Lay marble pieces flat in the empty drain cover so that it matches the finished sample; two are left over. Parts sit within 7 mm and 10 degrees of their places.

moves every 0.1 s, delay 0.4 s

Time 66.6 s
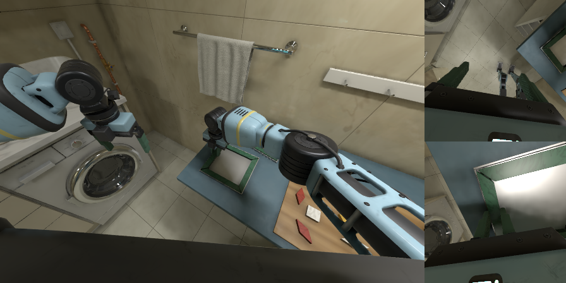C549 R506640358499600501584501446023e555566300 L437589325499600500600501494110e374545281

hold
R500500500500500500510
R500500500500500500503
R500499500
R500493500
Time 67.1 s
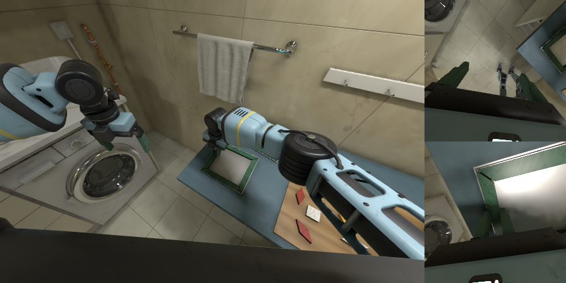C549 R506640358499600501584501446023e555566300 L437590325500600500600501494110e374545281

R501486500
R509480498500499500500
R520478495500498500500
R534484492500496500500e545488503
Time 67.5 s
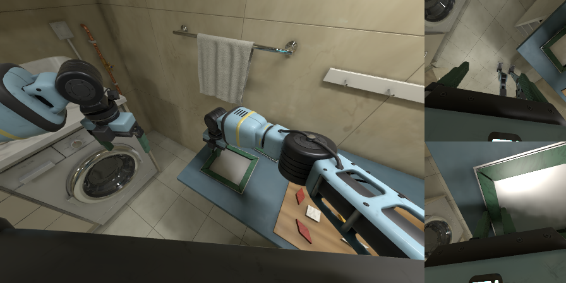C549 R506639358499600501584501446026e555565300 L437590325500600500600500494110e374545281

R544492488499495500500e552491499
R548497487499494500500e552495495
R548500487499494500500e549497491
R548500488500494500500e546496489
